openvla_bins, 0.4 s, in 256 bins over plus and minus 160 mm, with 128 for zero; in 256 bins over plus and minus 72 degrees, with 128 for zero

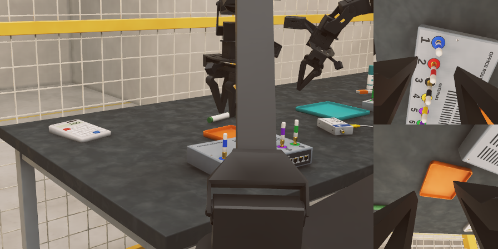R 278 -100 1216, -44 80 41, -31 29 -90, 36. L 83 -30 990, -1 97 26, -49 -23 84, 36. Camera 376, 2 -97 -26

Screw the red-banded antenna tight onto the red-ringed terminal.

128 128 128 128 128 128 137 132 116 122 129 59 110 140
